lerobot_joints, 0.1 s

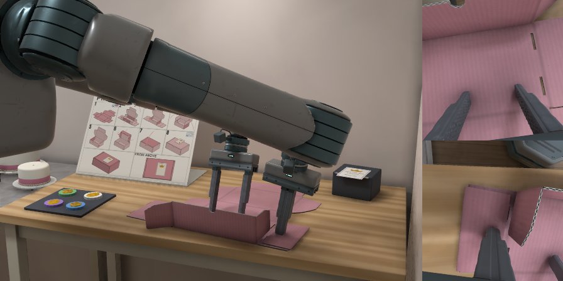R joints 62 39 -78 81 78 -76 25, 645 -243 19, -3 17 -99, -25 95 17, 0. L joints 72 -7 -96 34 98 -84 54, 647 -64 18, -31 -8 -95, -24 97 0, 76. Torso joints 767. Base. Camera -368 -933 529, 72 66 -23, 67 -74 0
{"right_j1.pos": 61.6, "right_j2.pos": 38.7, "right_j3.pos": -77.7, "right_j4.pos": 81.0, "right_j5.pos": 77.8, "right_j6.pos": -76.0, "right_j7.pos": 25.5, "right_grip.pos": 0, "left_j1.pos": 71.6, "left_j2.pos": -7.4, "left_j3.pos": -95.8, "left_j4.pos": 33.6, "left_j5.pos": 97.9, "left_j6.pos": -83.5, "left_j7.pos": 54.0, "left_grip.pos": 59, "t1.pos": 767.4, "forward.pos": 0.0, "left.pos": 0.0, "turn_left.pos": 0.0}

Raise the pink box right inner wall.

{"right_j1.pos": 61.9, "right_j2.pos": 38.9, "right_j3.pos": -77.4, "right_j4.pos": 80.7, "right_j5.pos": 78.8, "right_j6.pos": -76.3, "right_j7.pos": 24.7, "right_grip.pos": 0, "left_j1.pos": 70.5, "left_j2.pos": -8.4, "left_j3.pos": -96.1, "left_j4.pos": 31.2, "left_j5.pos": 97.8, "left_j6.pos": -83.2, "left_j7.pos": 52.7, "left_grip.pos": 60, "t1.pos": 766.2, "forward.pos": 0.0, "left.pos": 0.1, "turn_left.pos": 0.0}
